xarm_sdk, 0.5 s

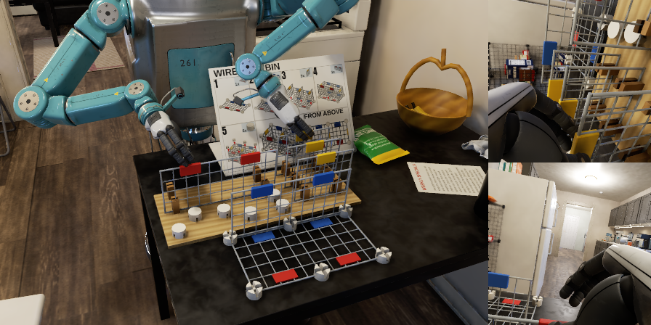R 497 -133 159, 56 46 -69, 83 -32 46, 30, tips 15 24 124, 21 69 125, 4 70 125. L 445 190 139, -3 64 -76, -100 -1 3, 16, tips 16 -31 124, 21 -64 125, 4 -61 126. Camera 1319 -299 681, -79 29 -54, 34 94 0
right.set_servo_cartesian([497.3, -132.6, 159.2, 146.6, -34.0, 89.2])
right.set_gripper_position(267)
right.move_thumb(14.9, 24.2, 124.1)
right.move_index(21.0, 69.1, 125.1)
right.move_middle(4.5, 69.6, 124.9)
left.set_servo_cartesian([444.8, 190.0, 139.0, 178.1, 40.1, -90.4])
left.set_gripper_position(146)
left.move_thumb(15.5, -30.9, 124.4)
left.move_index(21.0, -63.5, 125.1)
left.move_middle(3.9, -61.2, 125.6)

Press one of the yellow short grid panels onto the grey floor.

right.set_servo_cartesian([497.6, -132.6, 159.4, 146.6, -34.0, 89.2])
right.set_gripper_position(261)
right.move_thumb(15.1, 24.1, 123.7)
right.move_index(21.1, 69.0, 125.0)
right.move_middle(4.0, 69.3, 124.9)
left.set_servo_cartesian([445.0, 190.7, 130.4, 178.2, 40.1, -90.4])
left.set_gripper_position(44)
left.move_thumb(14.6, -34.1, 124.4)
left.move_index(21.0, -56.0, 125.2)
left.move_middle(3.9, -55.2, 124.8)
